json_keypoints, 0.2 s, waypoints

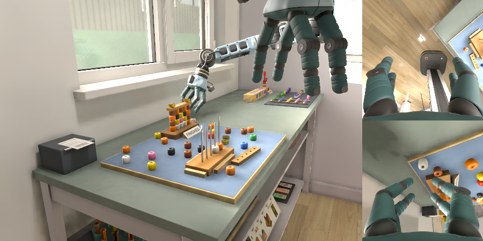R 396 -575 89, 43 18 -88, -39 92 0, 34, tips 19 -25 131, 19 25 131, -19 25 131, -19 -25 131. L 446 184 289, 0 0 -100, 0 -100 0, 112, tips 19 66 131, 19 -66 131, -19 -66 131, -19 66 131. Base. Camera 684 526 337, -21 -94 -26, -97 23 -4
{"right": {"points": [344.2, -597.2, 195.3, 406.5, -600.1, 89.3, 385.7, -550.3, 89.5], "thumb": [18.5, -24.9, 130.5], "index": [18.6, 25.3, 131.1], "middle": [-18.6, 24.6, 130.8], "ring": [-18.6, -24.7, 130.8]}, "left": {"points": [446.3, 183.8, 409.1, 446.2, 118.0, 289.1, 446.1, 249.7, 289.2], "thumb": [18.6, 66.1, 131.0], "index": [18.6, -66.1, 131.1], "middle": [-18.6, -66.1, 131.0], "ring": [-18.6, 66.1, 131.0]}, "base": [0.0, 0.0, 0.000]}

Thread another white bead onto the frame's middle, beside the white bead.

{"right": {"points": [343.4, -598.0, 179.1, 406.0, -601.6, 73.3, 385.3, -551.5, 73.3], "thumb": [18.5, -25.5, 130.5], "index": [18.6, 25.4, 131.1], "middle": [-18.6, 24.9, 130.8], "ring": [-18.6, -25.0, 130.8]}, "left": {"points": [446.0, 184.2, 409.1, 445.9, 118.3, 289.1, 445.9, 250.0, 289.1]}}
